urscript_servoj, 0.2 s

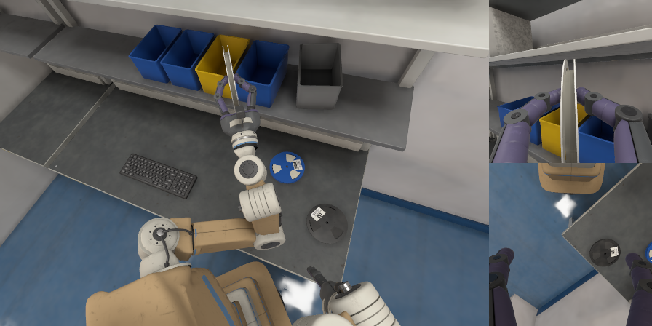R joints 154 -18 -123 71 -56 72 94, 347 6 492, 0 0 -100, 0 100 0, 126, tips 0 -74 146, 0 74 147. L joints 64 -13 0 127 69 -5 -8, 356 529 694, 21 94 26, 98 -21 -1, 7, tips 0 12 145, 0 -12 145. Torso joints 436. Camera 258 85 1105, 8 47 -88, 92 -38 -12
servoj([2.6838, -0.3057, -2.1406, 1.2360, -0.9717, 1.2490, 1.6320]) # right
rq_move(0) # right
set_thumb([0.000, -0.074, 0.146]) # right
set_index([0.000, 0.074, 0.147]) # right
servoj([1.1125, -0.2189, 0.0038, 2.2135, 1.2059, -0.0809, -0.1440]) # left
rq_move(241) # left
set_thumb([0.000, 0.012, 0.145]) # left
set_index([0.000, -0.012, 0.145]) # left
set_torso([0.436])

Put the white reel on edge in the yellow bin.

servoj([2.6838, -0.3046, -2.1401, 1.2372, -0.9719, 1.2483, 1.6319]) # right
servoj([1.1127, -0.2112, 0.0089, 2.2103, 1.2008, -0.0885, -0.1375]) # left
rq_move(255) # left
set_thumb([0.000, -0.016, 0.129]) # left
set_index([0.000, 0.027, 0.118]) # left
